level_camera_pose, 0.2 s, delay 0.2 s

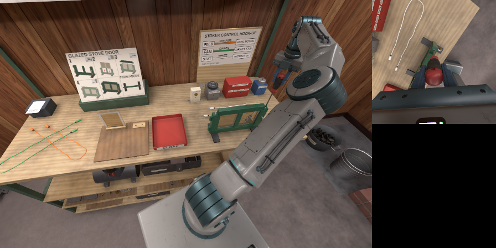R 445 424 628, 2 100 -1, 70 -2 -71, 31. Base. Head -28 50. Camera 777, 0 77 64, 100 0 0
R611606407502600499570498429031 B500500500 E500500

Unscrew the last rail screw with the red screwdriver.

R611604407501600500579499438021
